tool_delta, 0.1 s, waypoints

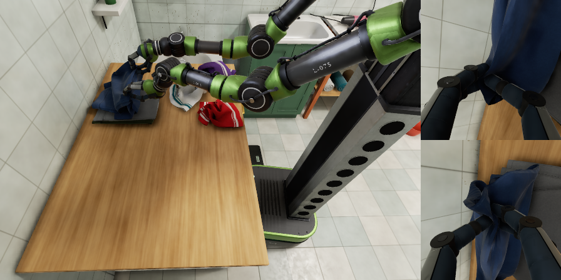R -330 578 873, -71 71 3, 69 68 25, 1, tips 0 -6 142, 12 6 149, -12 18 144. L -316 593 702, -93 35 9, 36 92 15, 0, tips 0 0 141, 12 -11 151, -12 -19 144. Base. Camera 1564, 3 78 62, 100 -3 0

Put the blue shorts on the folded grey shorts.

R488551492501501502499t500514492i500476487m500497499 L497543471489497499500t500486492i500528485m500503499 B500501500
